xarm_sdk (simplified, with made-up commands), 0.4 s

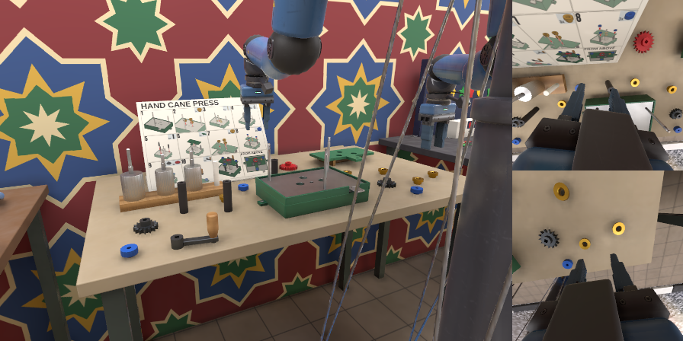R 305 -361 126, 0 0 -100, 0 -100 0, 47. L 553 119 191, 16 -5 -99, -25 -97 0, 47. Base. Camera -348 511 337, 88 -38 -29, -40 -92 -2
right.set_servo_cartesian([305.3, -361.0, 125.8, 179.8, 0.1, 0.0])
right.set_gripper_position(422)
left.set_servo_cartesian([552.9, 119.4, 190.7, 179.9, -9.8, -14.7])
left.set_gripper_position(423)
base.move(0.0, 0.0, 0.0)

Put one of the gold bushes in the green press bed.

right.set_servo_cartesian([311.6, -329.3, 66.0, 179.8, -0.1, -0.3])
left.set_servo_cartesian([553.0, 119.3, 190.6, 179.9, -9.8, -14.7])
base.move(0.0, 0.1, 0.0)
